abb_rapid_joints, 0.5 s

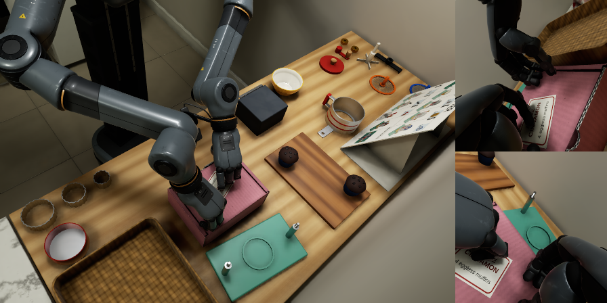R joints 41 64 -44 85 69 -59 18, 646 -358 94, -19 3 -98, 97 15 -18, 25, tips 17 26 124, 25 67 124, 6 68 124, -14 68 121. L joints 86 -2 -102 53 51 -35 62, 624 -253 77, 16 0 -99, -76 64 -12, 13, tips 18 -26 108, 26 -67 109, 6 -44 75, -13 -41 67. Torso joints 726. Base. Camera 820 -636 819, -26 51 -82, 78 62 13
T_ROB_R: MoveAbsJ [41.1,63.9,-44.3,84.6,69.3,-59.1,18.1], vmax, fine, tool0;
T_ROB_R: g_MoveTo 24.9;
T_ROB_R: Set_thumb [16.6,25.8,123.5];
T_ROB_R: Set_index [25.3,66.7,124.4];
T_ROB_R: Set_middle [5.6,67.7,123.9];
T_ROB_R: Set_ring [-14.5,68.4,121.3];
T_ROB_L: MoveAbsJ [85.6,-1.8,-101.9,53.3,51.3,-34.6,61.9], vmax, fine, tool0;
T_ROB_L: g_MoveTo 13.0;
T_ROB_L: Set_thumb [18.1,-26.0,108.2];
T_ROB_L: Set_index [25.8,-67.0,109.3];
T_ROB_L: Set_middle [5.6,-44.0,75.1];
T_ROB_L: Set_ring [-13.1,-40.5,66.6];
Set_torso [726.3];
Set_base [0.0,0.0,0.0];

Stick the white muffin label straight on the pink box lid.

T_ROB_R: MoveAbsJ [41.3,62.5,-45.3,82.3,69.9,-59.4,16.7], vmax, fine, tool0;
T_ROB_R: g_MoveTo 33.7;
T_ROB_R: Set_thumb [16.7,25.6,123.6];
T_ROB_R: Set_index [26.3,74.9,126.2];
T_ROB_R: Set_middle [5.6,76.7,127.4];
T_ROB_R: Set_ring [-14.5,69.0,121.3];
T_ROB_L: MoveAbsJ [85.8,-3.0,-101.6,51.3,53.1,-34.3,60.2], vmax, fine, tool0;
T_ROB_L: g_MoveTo 10.4;
T_ROB_L: Set_thumb [17.7,-27.7,107.2];
T_ROB_L: Set_index [25.8,-66.9,109.3];
T_ROB_L: Set_middle [5.6,-43.7,74.4];
T_ROB_L: Set_ring [-13.4,-40.0,66.2];
Set_base [0.1,0.0,0.0];
